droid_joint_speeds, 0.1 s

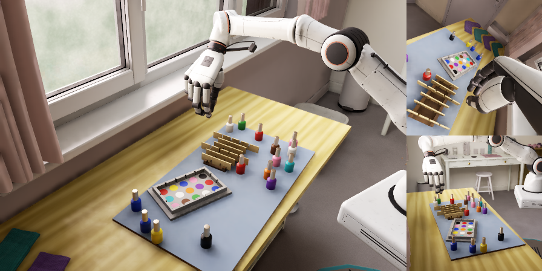R joints -14 54 44 1 109 -139, 685 285 180, -1 -1 -100, -42 91 0, 10, tips 21 51 177, 33 82 178, 9 82 178, -14 57 94, -30 55 85. Torso joints 440. Camera -210 923 782, 69 -48 -54, -55 -83 3

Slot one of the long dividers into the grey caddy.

[0.00, -0.01, 0.01, 0.00, -0.01, 0.00, 0.93, 0.000, 0.000, 0.000, 0.000, 0.000, 0.000, 0.000, 0.000, 0.000, 0.000, 0.000, 0.000, 0.000, 0.000, 0.000, -0.078]
